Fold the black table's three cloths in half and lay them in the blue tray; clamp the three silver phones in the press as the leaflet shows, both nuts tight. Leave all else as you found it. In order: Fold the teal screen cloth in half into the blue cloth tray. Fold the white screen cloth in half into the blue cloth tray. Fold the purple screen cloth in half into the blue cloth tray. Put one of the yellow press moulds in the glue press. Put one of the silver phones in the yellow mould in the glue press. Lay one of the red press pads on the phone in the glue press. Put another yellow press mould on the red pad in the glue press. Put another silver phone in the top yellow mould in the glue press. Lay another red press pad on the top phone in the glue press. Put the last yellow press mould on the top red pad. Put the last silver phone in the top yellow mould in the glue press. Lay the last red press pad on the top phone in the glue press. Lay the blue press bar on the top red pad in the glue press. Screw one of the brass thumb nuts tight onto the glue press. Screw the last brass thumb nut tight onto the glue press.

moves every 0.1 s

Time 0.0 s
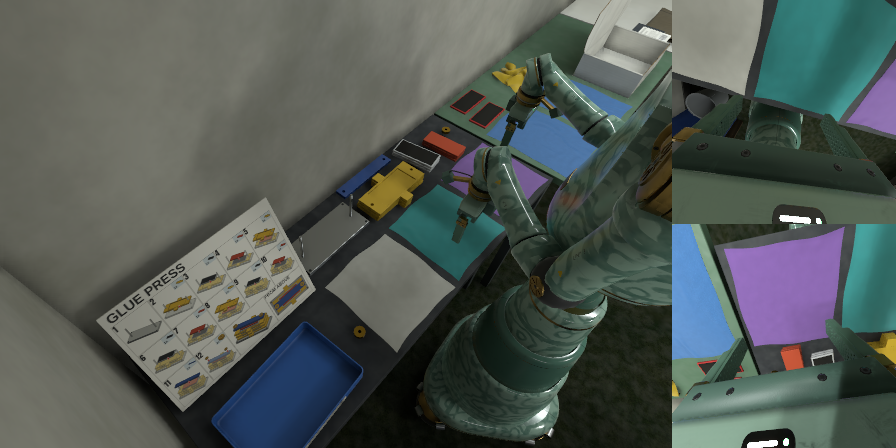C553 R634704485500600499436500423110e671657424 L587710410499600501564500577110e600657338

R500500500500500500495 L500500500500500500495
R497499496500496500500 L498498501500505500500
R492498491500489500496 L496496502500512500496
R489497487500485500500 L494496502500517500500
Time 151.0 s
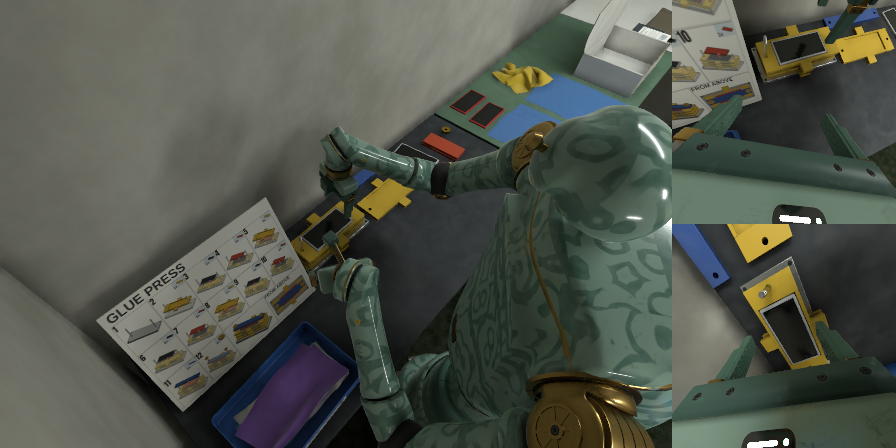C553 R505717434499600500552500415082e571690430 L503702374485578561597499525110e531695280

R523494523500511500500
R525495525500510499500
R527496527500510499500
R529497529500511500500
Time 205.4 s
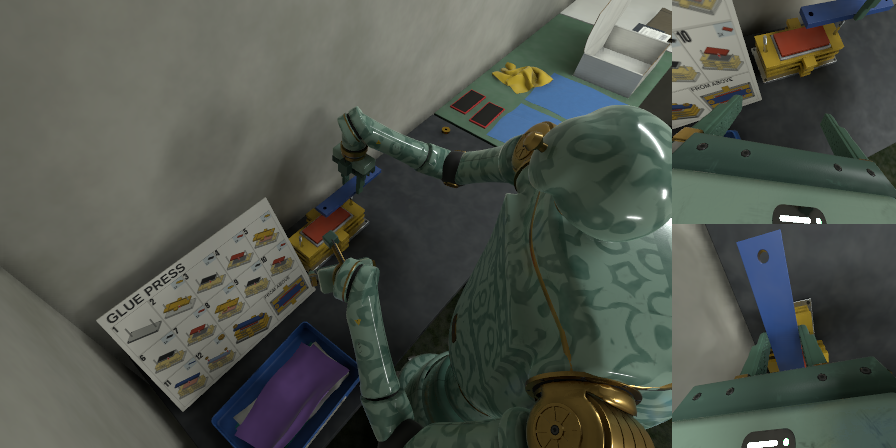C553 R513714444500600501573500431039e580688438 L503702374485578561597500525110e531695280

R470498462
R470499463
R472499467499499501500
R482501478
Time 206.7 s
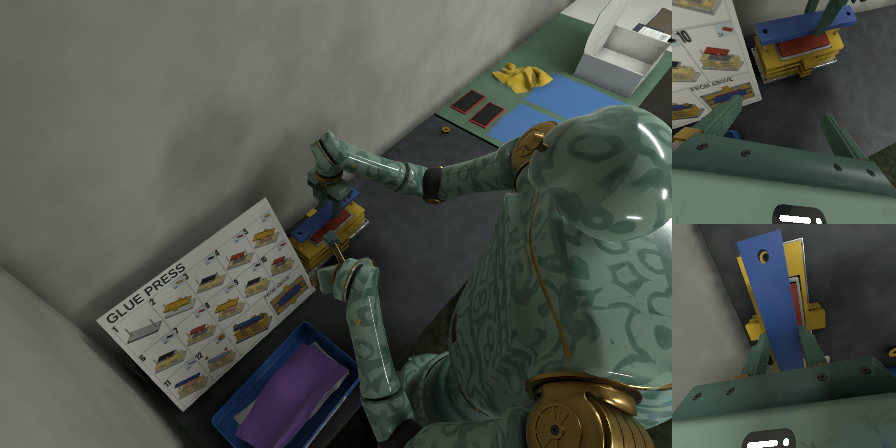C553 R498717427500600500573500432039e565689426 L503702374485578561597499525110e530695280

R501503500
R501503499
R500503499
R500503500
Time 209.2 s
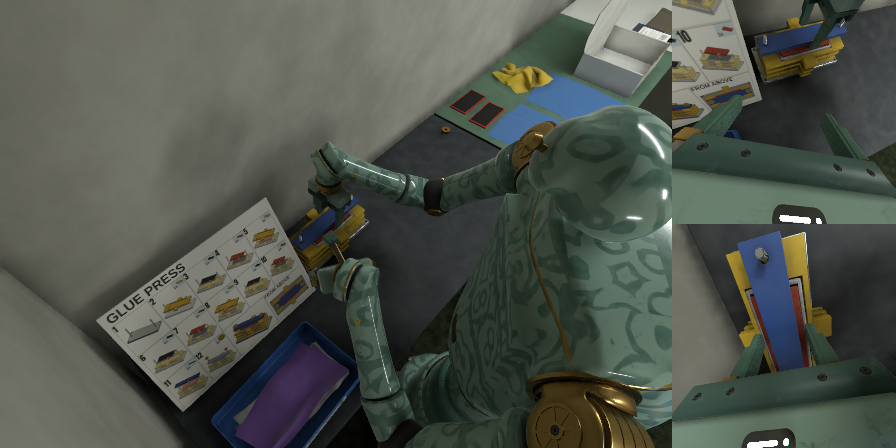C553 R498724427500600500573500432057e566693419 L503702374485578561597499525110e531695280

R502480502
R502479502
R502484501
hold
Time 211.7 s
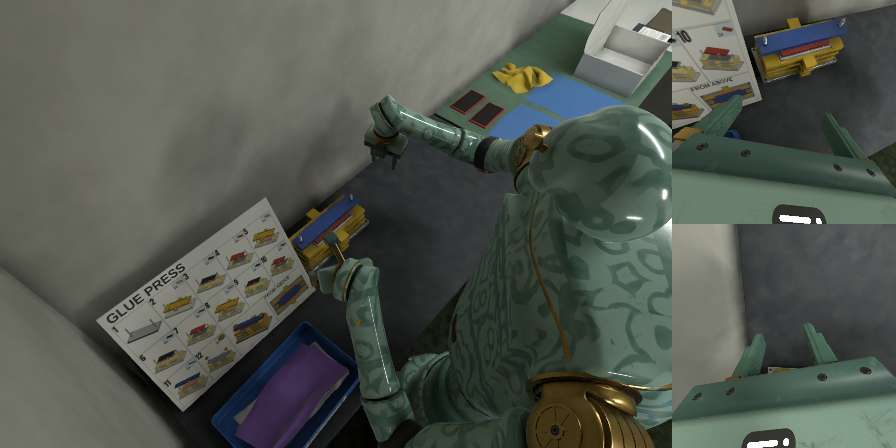C553 R541715473509597521586503449054e604683446 L503702374485578561597499525110e530695280

R534504538504496498500e523502495
R536504539504496498500e518508489
R536505539504497498500e511513485
R536506539504497498500e504515484
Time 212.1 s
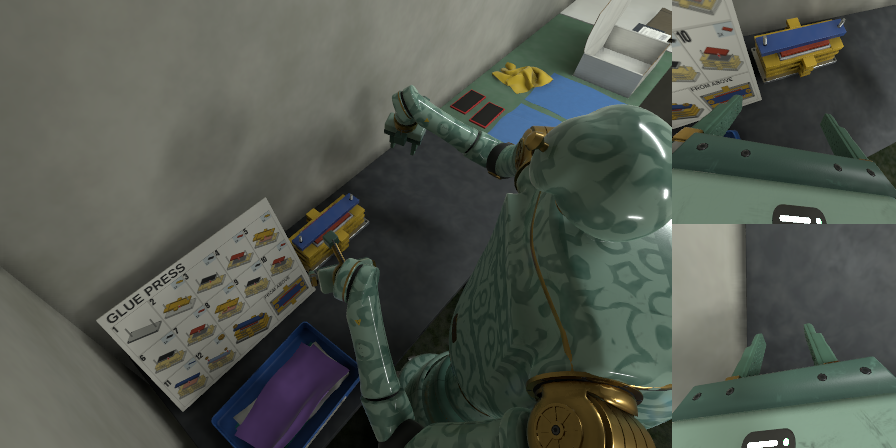C553 R557717490509596526589504455054e612686442 L503702374485578561597499525110e531695280

R536507538504497497497e499514484
R536507538504497497500e492514484
R535507538504497498500e489511488
R534509537504497498500e488508492
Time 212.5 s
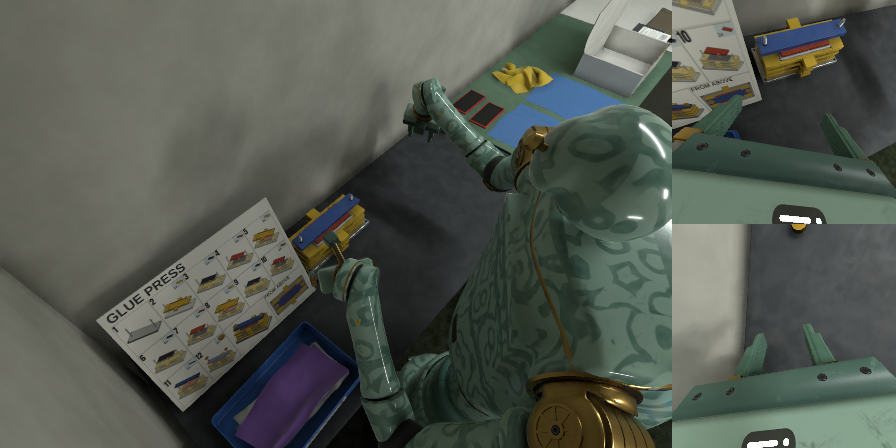C553 R573720507510594531591503460051e609692436 L503702374485578561597499525110e531695280

R533509536505497497500e488505496
R531509534505497497500e486502499
R530510532504497498500e485500501
R528511530504497498500e488498504
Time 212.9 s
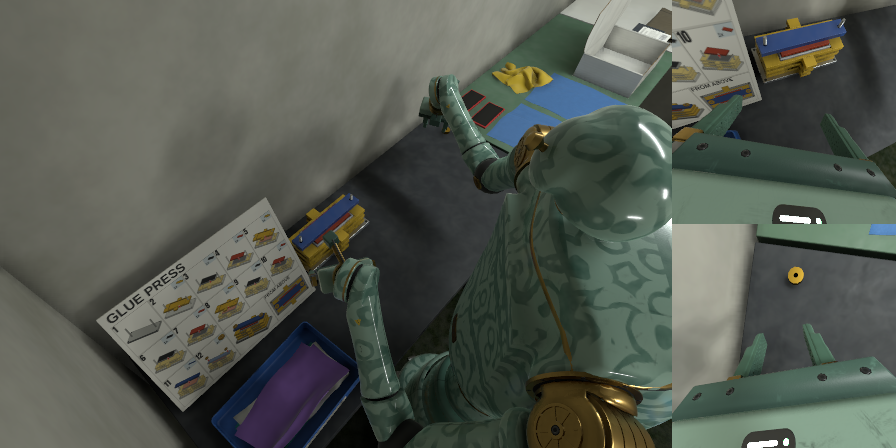C553 R587724522512592537593503464051e604692436 L503701374485578561597499525110e531695280

R525512528504497497500e491496506
R523512526504497497500e488495506
R520512523504497498500e488495506
R517513520504496498500e491494506
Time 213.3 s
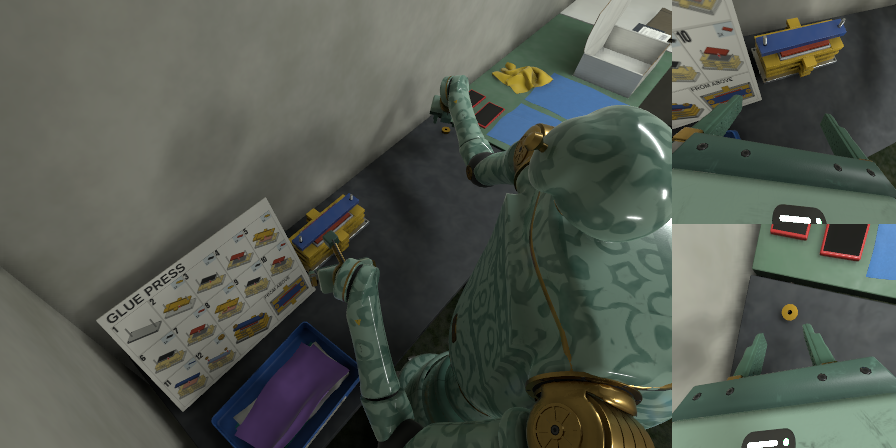C553 R598729534513590542595501469051e600690440 L503702374485578561597499525110e530695280

R513513516504496498500e491495504
R510514513504497498500e489497503
R506511508503498499500e491498501
R501505503502499499500
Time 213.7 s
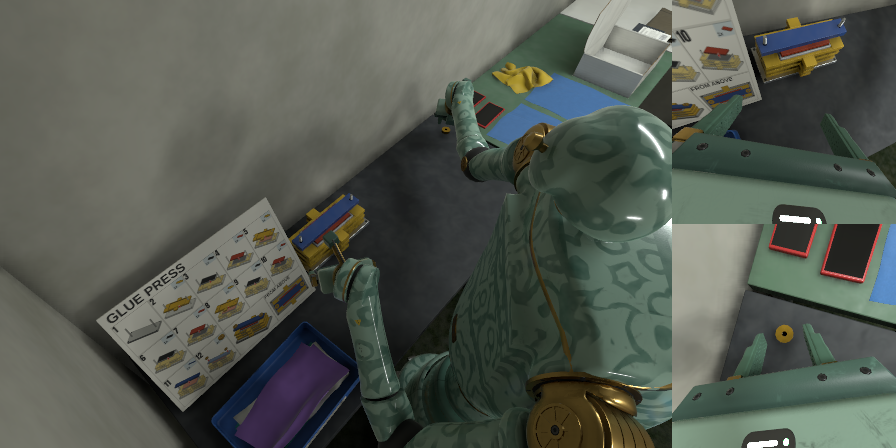C553 R604735540512587547597500474051e596688442 L503702374485578561597499525110e530695280

hold
R499501499
hold
R500501500500499500500
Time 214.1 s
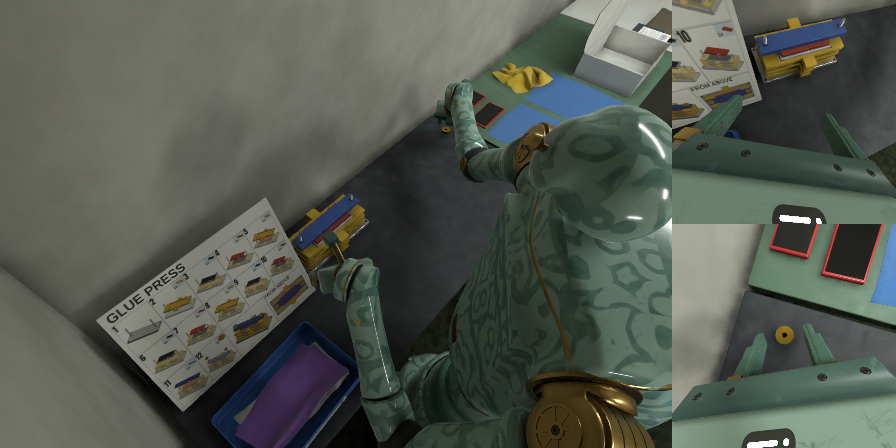C553 R603735540513587548597500474051e596688441 L503702374485578561597499525110e531695280

R500503501500497500500
R500506501500496500500
R499509501500496500500
R499510502500496500500e496498502
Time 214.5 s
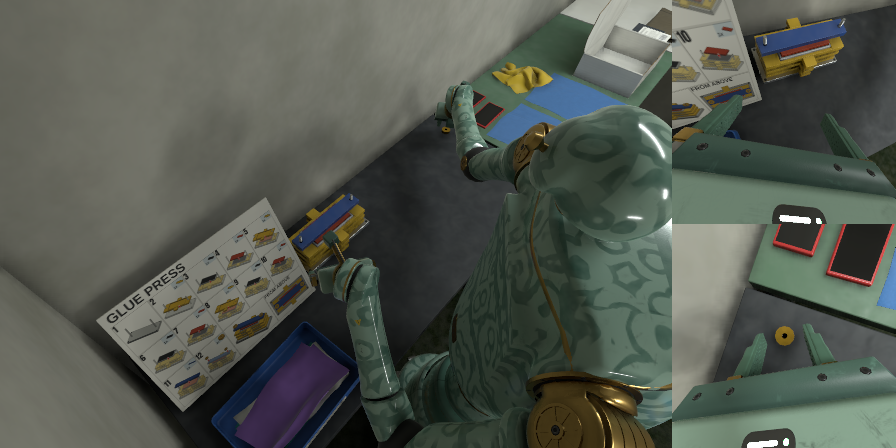C553 R603738541511587548598500478051e596687442 L503702374485578561597499525110e531695280

R500511502500495500500e494498502
R500511500500495500500e496498501
R499510500500496500500e497498501
R499507500500497500500e497499501
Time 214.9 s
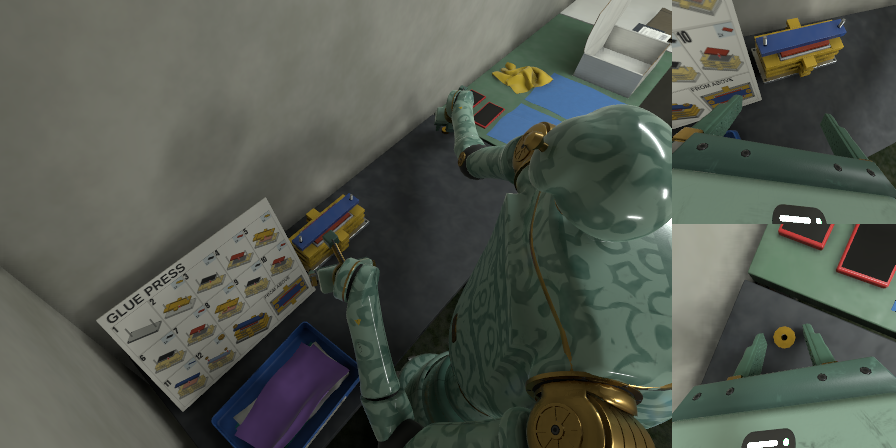C553 R603743541507587549599500485051e594686443 L503701374485578561597499525110e531695280

hold
hold
hold
R501500499500500500465
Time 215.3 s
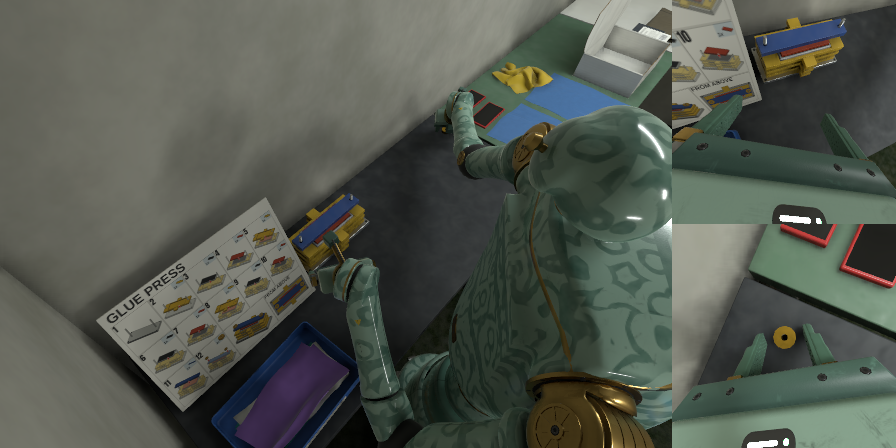C553 R603744541507587549599500487051e594686443 L503702374485578561597500525110e530695280

hold
R500499500
hold
hold
hold
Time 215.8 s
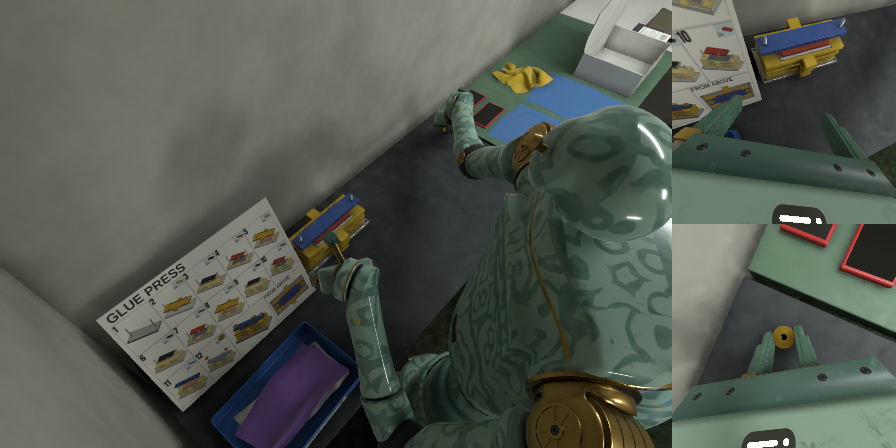C553 R603744541507587549599500487028e594686443 L503702374485578561597499525110e530695280

R499490498500496500500e497502497
R497481495500491500500e493504494
R494479492500489500500e491506492
R491480489500488500500e490507490
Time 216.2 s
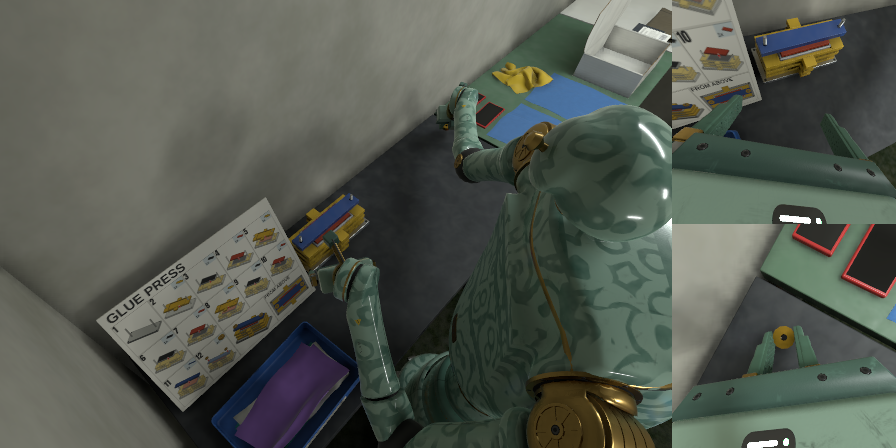C553 R601738539501587550600500498027e591688440 L503702374485578561597499525110e531695280

R488481486500488500500e494509488
R485483482500487500500e493509487
R483484479499486500500e490508486
R481485477499486501500e494509486
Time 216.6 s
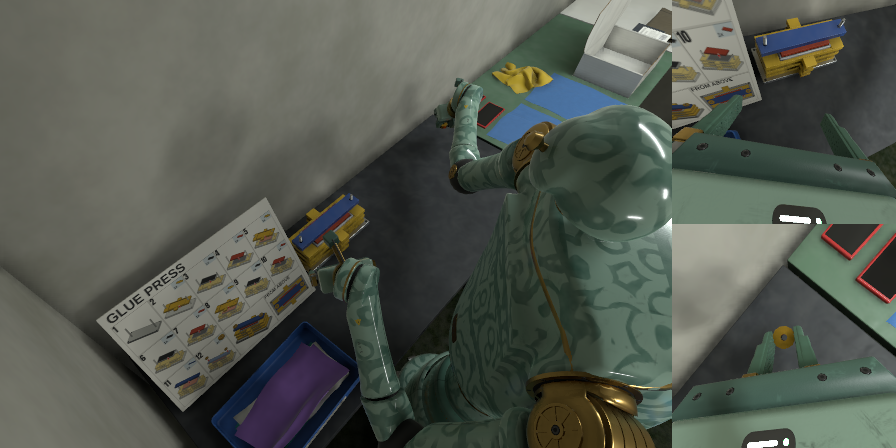C553 R595730532492587549598499518027e587692434 L503702374485578561597500525110e531695280

R479486475500486501500
R477486473500485500500e497510483
R475487472499485500500e493508484
R474488470499485500500e497509484
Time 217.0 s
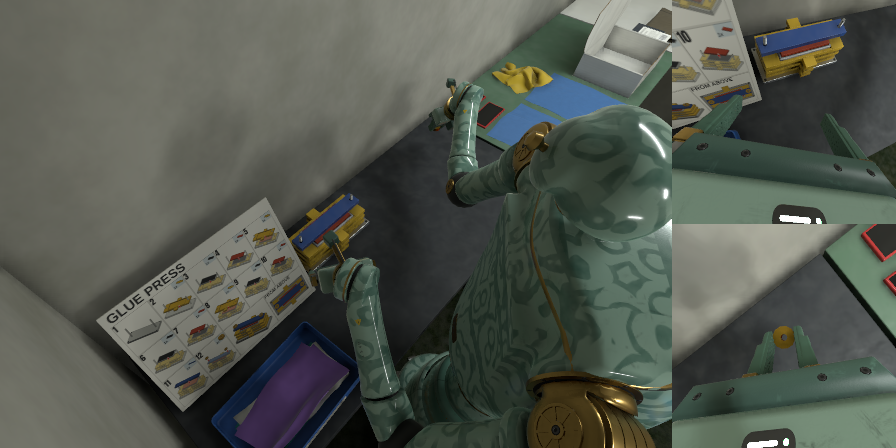C553 R585724520481587546592500539027e585697427 L503702374485578561597500525110e531695280

R473489469499484500500
R473490468499483501500
R473492467499483501500e496507482
R471492466500484500500e494506482
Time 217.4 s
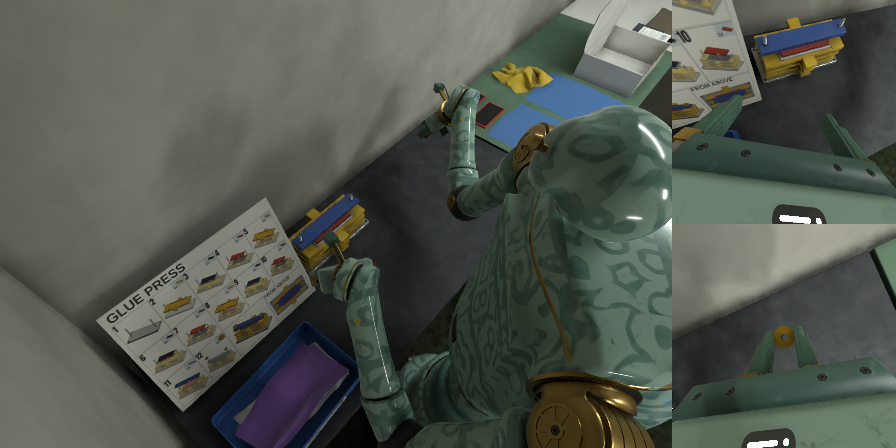C553 R573719507470587540580500560027e585701419 L503701374485578561597500525110e530695280

R470492466500484500500e503506484
R471494466499483500500
R472495466499483500500
R471495466499483501500
